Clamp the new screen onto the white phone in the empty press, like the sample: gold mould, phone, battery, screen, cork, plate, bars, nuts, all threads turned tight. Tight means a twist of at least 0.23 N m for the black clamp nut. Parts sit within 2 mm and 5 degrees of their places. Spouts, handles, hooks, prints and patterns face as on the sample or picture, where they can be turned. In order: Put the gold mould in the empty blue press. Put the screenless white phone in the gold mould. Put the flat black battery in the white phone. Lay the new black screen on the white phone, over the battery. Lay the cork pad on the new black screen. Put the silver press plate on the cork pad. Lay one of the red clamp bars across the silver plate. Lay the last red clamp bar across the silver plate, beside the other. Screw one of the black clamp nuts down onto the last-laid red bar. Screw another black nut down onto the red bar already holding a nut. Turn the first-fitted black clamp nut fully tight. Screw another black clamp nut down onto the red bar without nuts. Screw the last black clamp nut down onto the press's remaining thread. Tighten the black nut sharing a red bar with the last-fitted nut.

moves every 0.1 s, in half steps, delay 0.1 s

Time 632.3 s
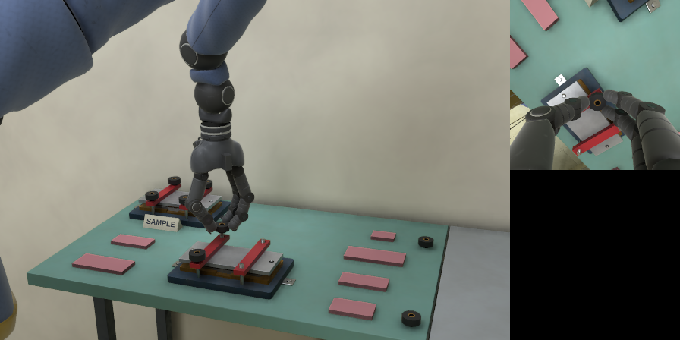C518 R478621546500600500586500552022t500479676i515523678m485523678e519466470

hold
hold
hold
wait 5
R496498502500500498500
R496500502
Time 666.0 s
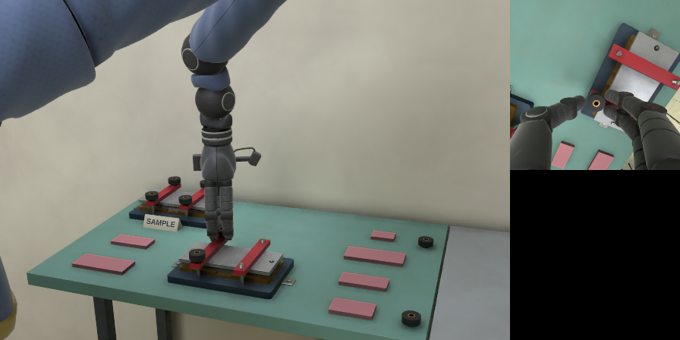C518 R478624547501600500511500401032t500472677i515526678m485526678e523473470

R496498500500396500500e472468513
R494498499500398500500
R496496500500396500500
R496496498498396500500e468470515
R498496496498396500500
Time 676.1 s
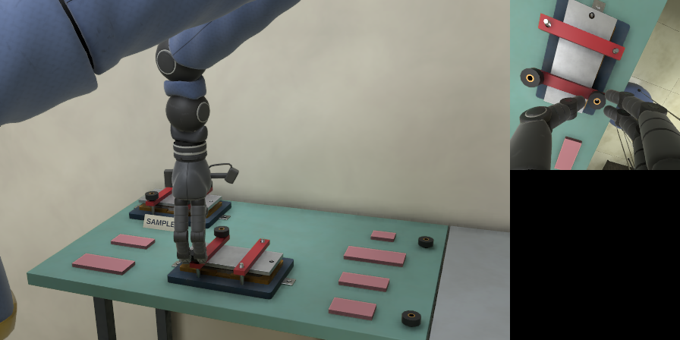C518 R468623520500600500496500400032t500472676i515526678m485527678e533478457

hold
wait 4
R500498500t500505500i500495500m500495500
R502498500500504500500
R502498500500512500500t500505500m500495500e502500496
R500498500500524498500t500505500i500495500m500495500
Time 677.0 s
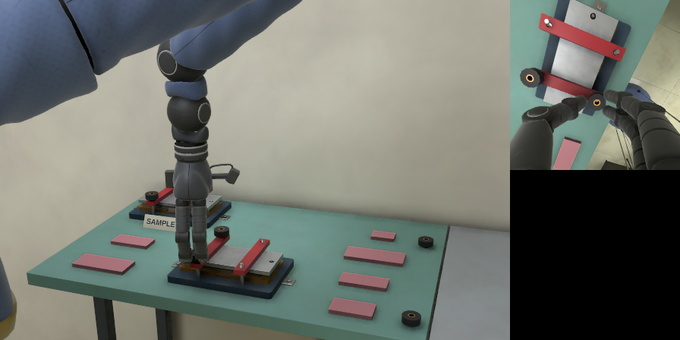C518 R468623520500600500496500400025t500476676i515523678m485523678e534478457

R498498500500552498500t500505500i500495500m500500499
R498500500500578500500t500501500i500499500m500498499
R500500498500590500500t500510496i500493497m500490497e513524489
R498498500500590500500t500521491i500485494m500481494
R496498500500578498500t500529486i500481492m500475491
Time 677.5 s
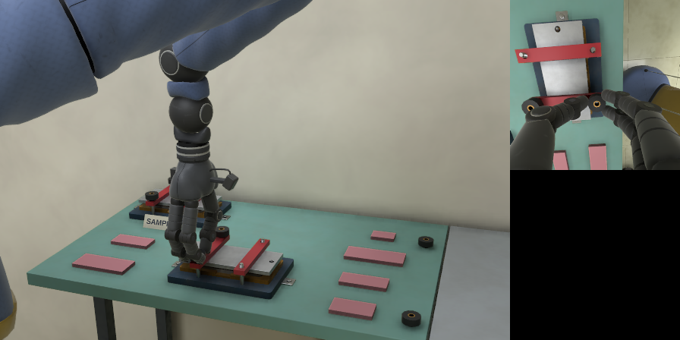C518 R469623520500600500447500415021t500478677i515519678m485523678e535481456

R496498502500566498500t500528486e508518497
R494498501500560500500t500528486i500481492m500475490
R496496502500556500500e507512495
R496496502500542500500
R496496504500530498500
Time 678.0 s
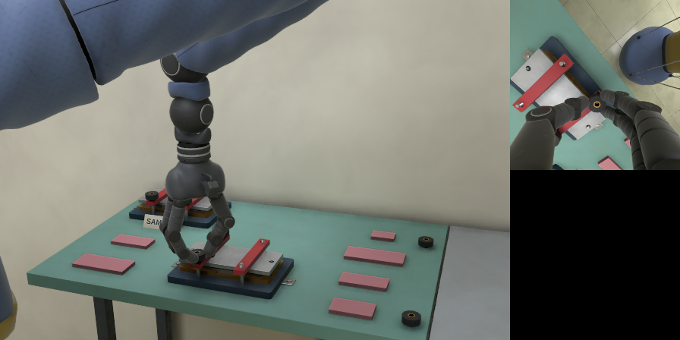C518 R470623519500600499408500461018t500479676i515518677m485522678e537485454

R496496504502522498500
R496496504502520500500
R496496504500522500500
R496496504500522500500
R495496506500520498500
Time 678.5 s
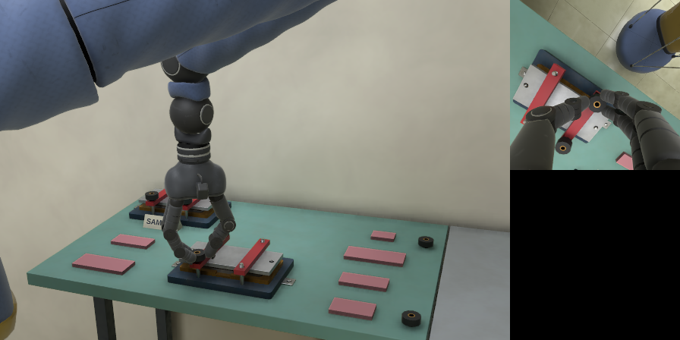C518 R470623519500600500402500481018t500479676i515518677m485522678e538486454

R498498500500498500500
R498498502500490500500
hold
hold
hold
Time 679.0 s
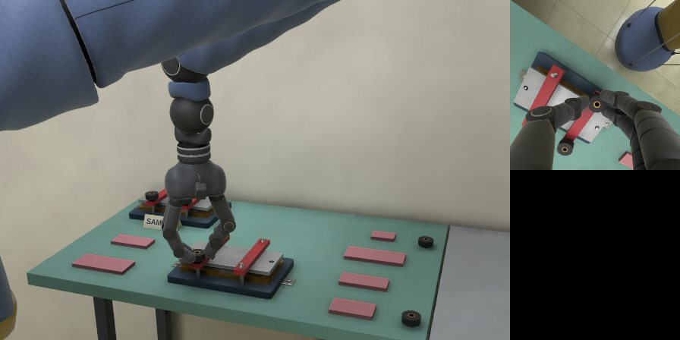C518 R470623519500600499401500483018t500479676i515518677m485522678e539487453

Rt500521490i500486495m500481493
Rt500507497i500495498m500493498
Rt500499500i500501500m500501500
Rt500498500i500502500m500502500
Rt500497500i500503500m500503500
Rt500497500i500504500m500504500
Rt500488500i500515501m500512500
Ri500518501m500512500
Ri500515501m500506500
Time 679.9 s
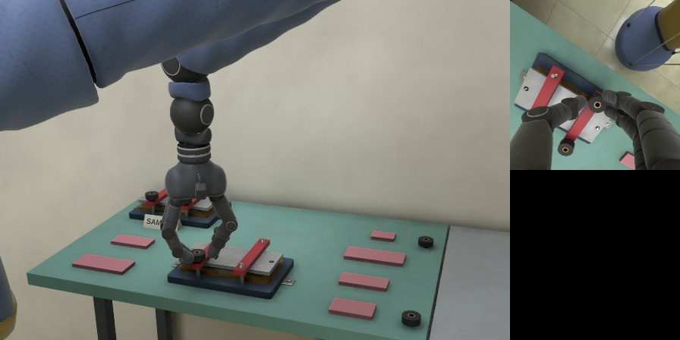C518 R470623519500600499401500484028t500474676i515521677m485527678e539487453

Rt500497500i500504500
Ri500499500
Rm500499500
Ri500498500
hold
R496496500
R498486498500494500500
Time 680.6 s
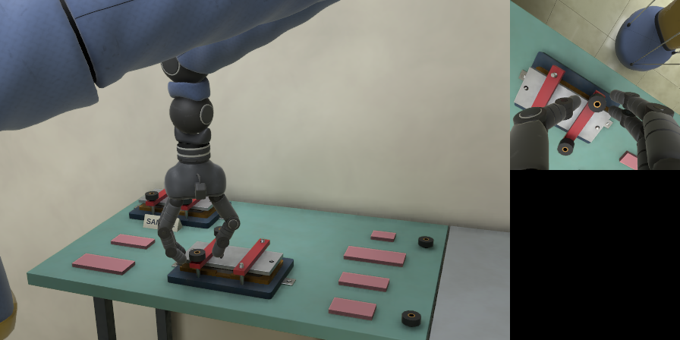C518 R470623519500600499401500484048t500464677i515535678m485535678e538487454

R504476496500486500500
R525466489500472500500
R551464477500460500500e517466437
R582476465500448500500e525472416
R601492457500436500500e531486405
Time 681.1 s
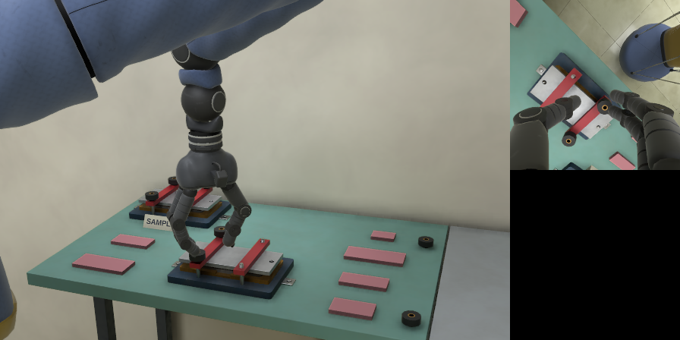C518 R477617516500600500408500461048t500464677i515535678m485535678e540481446

R610504454500432500500e533498401
R612510452500432500500e527502406
R610510452500432498500
R608508454500432498500
R606508453500432498500e515502419
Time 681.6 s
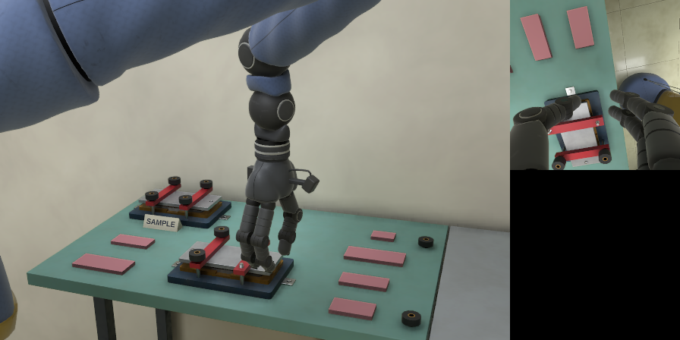C518 R507619503500600500448500415048t500464677i515535678m485535678e548479420

R610510454500432498500e510500427
R608510454500432498500e508500430
R610510454500432498500e505504434
R612508454500430498500e505504440
R606510453500434500500e504506450
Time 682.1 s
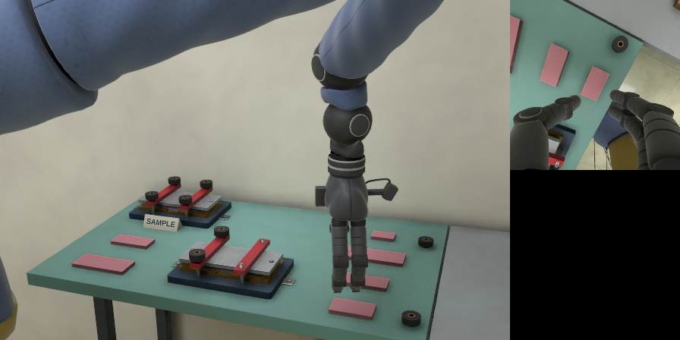C518 R537622491500600500508500400048t500464677i515535678m485535678e550479400

R591512460500442498500e509526453
R574516470500452498500e515552453
R553518478500464498500e516560462
R534520484498474498500e515558472
R517516492498482498500e514552483
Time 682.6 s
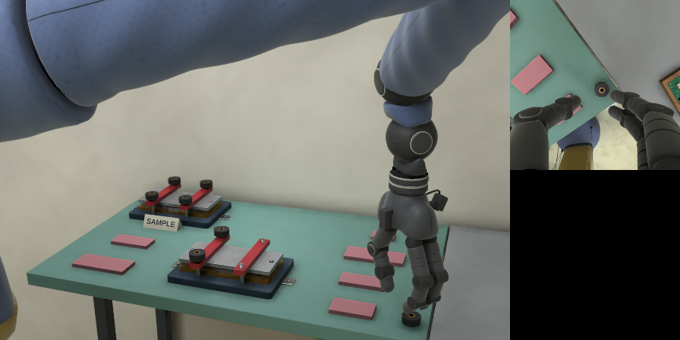C518 R559627482500600500550500413048t500464677i515535678m485535678e553486387

R506512497500488498500e509538489
R502508498500492498500e507530491
R498504500e505526492
Re502516496
hold
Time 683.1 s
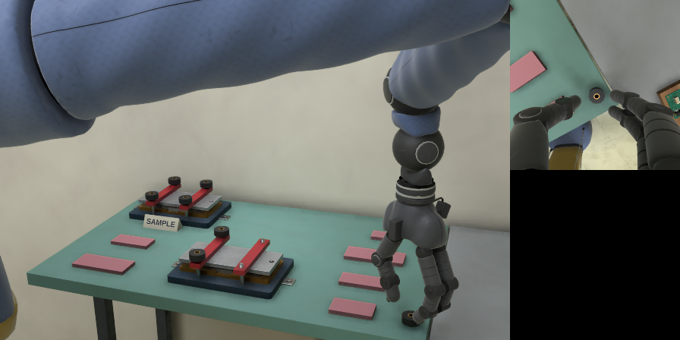C518 R561630481500600500557500418048t500464677i515535678m485535678e555495384

hold
hold
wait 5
R498504502t500505500i500495500m500494500e504518498
R500512504e506528497
R502518502t500505500i500495500m500494500e507534495
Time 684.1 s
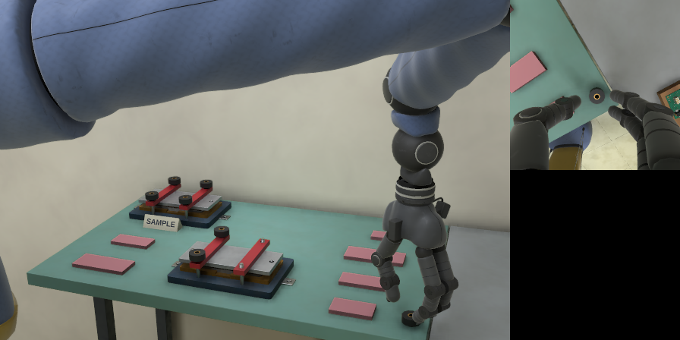C518 R561630481501600500557500418046t500465677i515534678m485534678e555497383

R502518502500498500500t500505500i500495500m500494500e506536497
R500514500t500505500i500495500m500494500
R500508502t500505500i500495500m500494500
Rt500505500i500495500m500494500
Rt500505500i500495500m500494500
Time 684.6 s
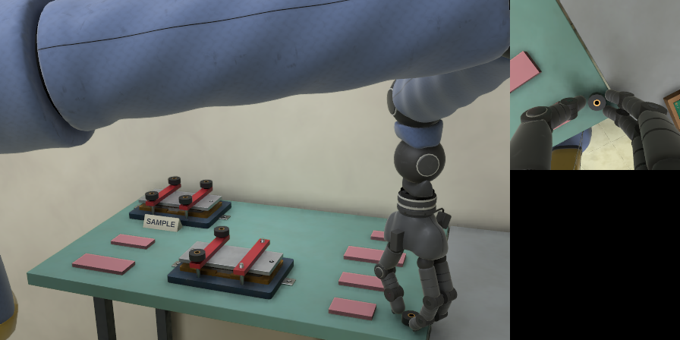C518 R561635482500600500558500419029t500474676i515526678m485524678e556503384

Rt500505500i500495500m500494500
Rt500499500i500495500m500499499
Rt500503499i500498499m500497498
R496498500t500508497i500496498m500494497
Rt500511496i500496498m500493498
